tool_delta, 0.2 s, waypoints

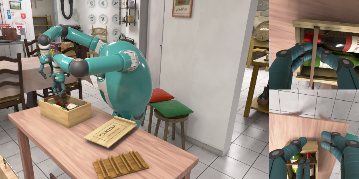R -563 403 1407, 0 100 2, 55 -1 83, 28, tips 0 -23 146, 12 22 146, -12 22 147. L -456 487 1286, -5 100 0, 83 4 -56, 3, tips 0 11 145, 12 -9 147, -12 -10 146. Base. Camera 1441, 1 33 95, 100 -3 0

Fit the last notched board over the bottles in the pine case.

R500500500500500500501t500500500i500500500m500500500 L499500503500500500497t500489495i500508497m500509496 B500500500
